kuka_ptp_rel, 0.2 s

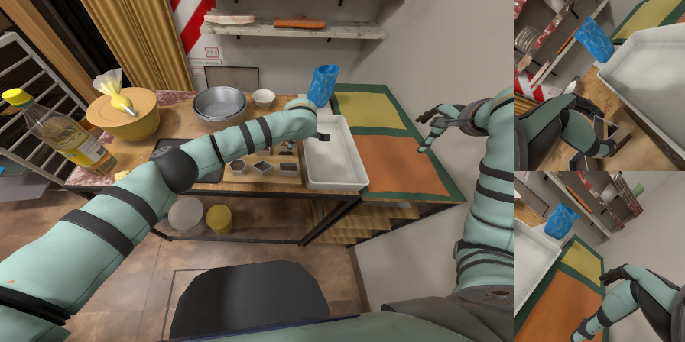R joints 18 50 32 129 89 -140 84, 420 -468 193, 15 -8 -99, 87 -46 17, 81, tips 13 -10 103, 18 89 104, 3 90 105. L joints 83 -1 -59 63 60 -98 97, 539 -170 64, 0 0 -100, -99 15 0, 40, tips 12 -13 105, 18 -65 105, 3 -66 105. Torso joints 225. Base. Camera 146 -11 497, 55 -7 -83, -11 -99 1

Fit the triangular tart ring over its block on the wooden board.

L: PTP_REL {A1 -0.01, A2 -0.42, A3 -0.35, A4 -0.47, A5 -0.39, A6 -0.38, A7 0.61}
L: GRIP(25.1)
